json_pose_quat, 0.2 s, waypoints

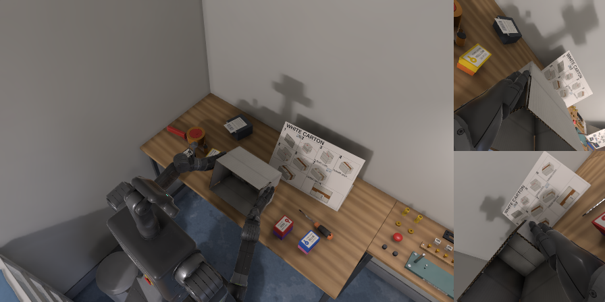R 477 -18 982, 35 93 -9, 91 -36 -21, 31, tips 56 104 74, 27 145 95, 4 155 99, -18 147 95, -40 123 85. L 481 137 1009, 38 -91 -19, -76 -42 50, 32, tips 56 -104 74, 27 -146 94, 5 -156 98, -17 -147 95, -40 -123 85. Base. Camera -134 -522 2273, 42 45 -78, 70 -71 -3
{"right": {"position": [0.477, -0.018, 0.982], "rotation": [0.439, -0.649, -0.354, -0.510], "gripper": 0.031, "thumb": [0.056, 0.104, 0.074], "index": [0.027, 0.145, 0.095], "middle": [0.004, 0.155, 0.099], "ring": [-0.018, 0.147, 0.095], "little": [-0.040, 0.123, 0.085]}, "left": {"position": [0.481, 0.137, 1.009], "rotation": [0.479, 0.732, -0.245, 0.418], "gripper": 0.032, "thumb": [0.056, -0.104, 0.074], "index": [0.027, -0.146, 0.094], "middle": [0.005, -0.156, 0.098], "ring": [-0.017, -0.147, 0.095], "little": [-0.040, -0.123, 0.085]}, "base": [0.000, 0.000, 0.000]}

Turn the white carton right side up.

{"right": {"position": [0.495, -0.021, 1.006], "rotation": [0.499, -0.729, -0.280, -0.376], "gripper": 0.029, "index": [0.028, 0.143, 0.096], "middle": [0.005, 0.153, 0.102], "ring": [-0.018, 0.144, 0.099], "little": [-0.040, 0.124, 0.083]}, "left": {"position": [0.506, 0.125, 1.026], "rotation": [0.530, 0.787, -0.154, 0.277], "gripper": 0.016, "thumb": [0.056, -0.104, 0.075], "index": [0.027, -0.142, 0.097], "middle": [0.004, -0.149, 0.106], "ring": [-0.018, -0.143, 0.099], "little": [-0.040, -0.123, 0.086]}}
